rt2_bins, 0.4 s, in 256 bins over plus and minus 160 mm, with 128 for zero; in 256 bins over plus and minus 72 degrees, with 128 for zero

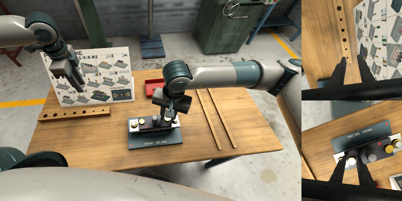R 401 -2 143, 0 0 -100, 16 99 0, 32. L 449 401 208, 0 0 -100, 95 31 0, 34. Base. Head 12 56. Camera 125 17 682, 55 11 -83, 20 -98 0

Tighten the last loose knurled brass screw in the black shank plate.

0 128 128 128 128 128 213 192 128 128 128 128 128 128 188 128 128 128 128 128
